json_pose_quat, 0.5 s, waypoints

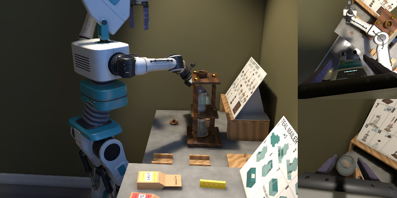R 744 -99 882, 68 -18 -71, -25 -97 0, 83. L 303 4 1351, 0 0 -100, 0 -100 0, 128. Base. Camera -721 -1444 1555, 56 75 -34, 79 -61 -3
{"right": {"position": [0.744, -0.099, 0.882], "rotation": [0.049, 0.917, -0.118, 0.378], "gripper": 0.083}, "left": {"position": [0.303, 0.004, 1.351], "rotation": [0.000, 1.000, 0.000, 0.001], "gripper": 0.128}, "base": [0.000, 0.000, 0.000]}

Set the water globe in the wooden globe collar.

{"right": {"rotation": [0.047, 0.915, -0.119, 0.382], "gripper": 0.045}, "left": {"position": [0.303, 0.004, 1.350]}}
